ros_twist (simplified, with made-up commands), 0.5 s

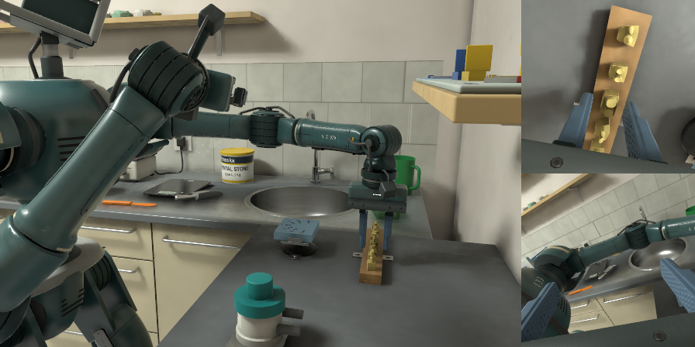R 387 -60 365, -32 95 -7, 93 29 -23, 110. L 618 219 48, -1 -1 -100, -100 -10 2, 34. Base. Camera 722 -662 384, -36 91 -22, 93 37 -1

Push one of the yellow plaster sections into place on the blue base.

right_twist: {linear: {x: 0.000, y: 0.000, z: 0.000}, angular: {x: 0.00, y: 0.00, z: 0.00}}
right_gripper: {position: 0.110}
left_twist: {linear: {x: -0.002, y: -0.001, z: -0.017}, angular: {x: 0.00, y: 0.00, z: 0.02}}
left_gripper: {position: 0.025}
cmd_vel: {linear: {x: 0.000, y: 0.000}, angular: {z: 0.000}}
